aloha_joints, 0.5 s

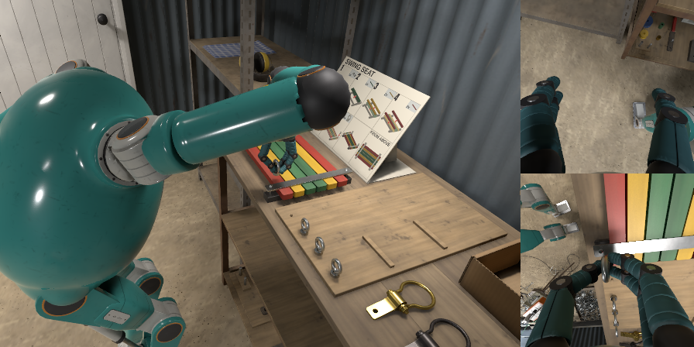R joints 138 75 -104 123 -71 73 -98, 424 -176 928, 0 1 -100, 97 -23 0, 2, tips 0 -10 145, 12 9 147, -12 9 146. L joints -36 18 8 127 -149 37 -100, 163 372 583, 51 0 -86, 0 -100 0, 126, tips 0 75 145, 12 -74 147, -12 -74 147. Torso joints 395. Base. Camera -69 -817 1441, 47 69 -55, 84 -55 3
[-0.636, 0.309, 0.146, 2.208, -2.600, 0.646, -1.752, 1.00, 0.000, 0.075, 0.145, 0.012, -0.074, 0.147, -0.012, -0.074, 0.147, 2.402, 1.310, -1.824, 2.138, -1.239, 1.274, -1.704, 0.02, 0.000, -0.010, 0.145, 0.012, 0.009, 0.147, -0.012, 0.009, 0.146, 0.395, 0.000, 0.000, 0.000]

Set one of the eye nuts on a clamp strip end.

[-0.636, 0.309, 0.147, 2.210, -2.600, 0.646, -1.751, 1.00, 0.000, 0.075, 0.145, 0.012, -0.074, 0.147, -0.012, -0.074, 0.147, 2.435, 0.880, -1.746, 1.878, -1.143, 1.247, -1.528, 0.00, 0.000, 0.001, 0.139, 0.012, -0.002, 0.142, -0.012, -0.001, 0.142, 0.394, 0.000, 0.000, 0.000]
